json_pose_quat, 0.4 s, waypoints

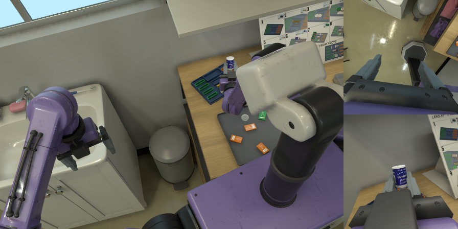R 661 -256 928, 89 -45 -3, -45 -89 0, 31. L 340 341 1205, 0 0 -100, 0 -100 0, 94. Base. Camera -71 197 1827, 56 -12 -82, -39 -91 -14
{"right": {"position": [0.661, -0.256, 0.928], "rotation": [0.161, 0.699, -0.166, 0.677], "gripper": 0.031}, "left": {"position": [0.340, 0.341, 1.205], "rotation": [0.001, 1.000, 0.000, 0.000], "gripper": 0.094}, "base": [0.000, 0.000, 0.000]}

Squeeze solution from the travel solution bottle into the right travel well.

{"right": {"position": [0.660, -0.256, 0.928], "gripper": 0.001}, "left": {"position": [0.340, 0.340, 1.205]}}
